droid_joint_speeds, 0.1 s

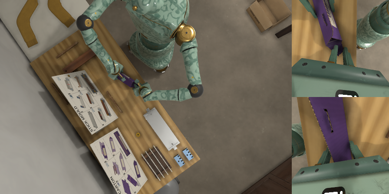R joints 115 0 -128 87 -84 56 -35, 483 28 23, 0 11 -99, 100 8 1, 55. L joints 100 54 -110 105 -83 61 -98, 460 178 40, -11 -51 -85, -89 43 -15, 17. Torso joints 255. Base. Camera 559 317 1528, -5 -3 -100, -62 78 1

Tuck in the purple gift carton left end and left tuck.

[0.00, 0.00, 0.00, 0.00, 0.00, 0.00, 0.00, 0.64, 0.19, -0.42, -0.27, -0.57, 0.48, 0.57, -0.23, 0.84, 0.001, 0.000, 0.000, 0.00]
